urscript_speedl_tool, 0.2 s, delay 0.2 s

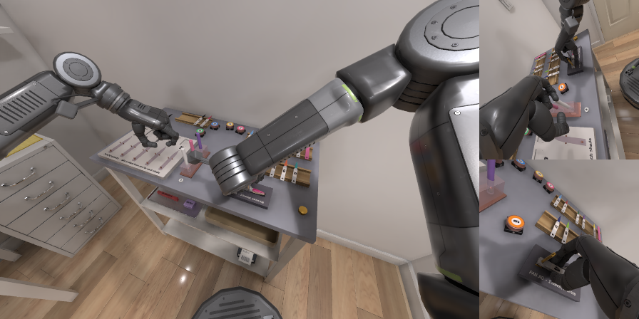R 21 410 297, 1 100 3, 40 -3 92, 16, tips 15 31 125, 25 61 126, 6 62 126, -10 41 63, -22 40 57. L -218 309 355, 6 100 0, -100 6 -8, 13, tips 17 -27 106, 18 -67 107, 7 -43 74, -9 -40 66, -21 -39 59. Base. Head -8 38. Camera 448, 1 71 71, 100 -2 0

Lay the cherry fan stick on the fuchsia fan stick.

speedl(in_tool([0.000, -0.001, -0.025, 0.00, 0.00, 0.00]), a=5) # right
rq_move(209) # right
set_thumb([0.000, 0.005, 0.000]) # right
set_index([-0.005, 0.001, 0.000]) # right
set_middle([0.000, 0.000, 0.000]) # right
set_ring([0.000, 0.000, 0.000]) # right
set_little([-0.001, -0.003, 0.006]) # right
speedl(in_tool([0.000, 0.000, 0.000, 0.00, 0.00, 0.00]), a=5) # left
rq_move(221) # left
set_thumb([0.000, 0.000, 0.000]) # left
set_index([0.000, 0.000, 0.000]) # left
set_middle([0.000, 0.000, 0.000]) # left
set_ring([0.000, 0.000, 0.000]) # left
set_little([0.000, 0.000, 0.000]) # left
set_base([0.000, 0.000, 0.00])
set_head([0.00, 0.00])
